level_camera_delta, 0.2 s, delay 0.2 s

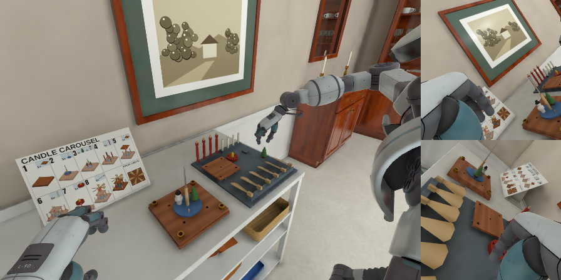R 283 535 980, -10 99 11, -93 -5 -38, 22, tips 21 28 153, 23 87 154, 9 55 93. L -233 370 243, -6 86 51, 9 51 -85, 62, tips 22 -17 153, 30 -99 154, 6 -99 154. Camera 664, -1 47 88, 100 2 0

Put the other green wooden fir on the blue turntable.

R515518514500502500499t500500500i500500500m500500500 L500499500500500500501t500500500i500500500m500500500
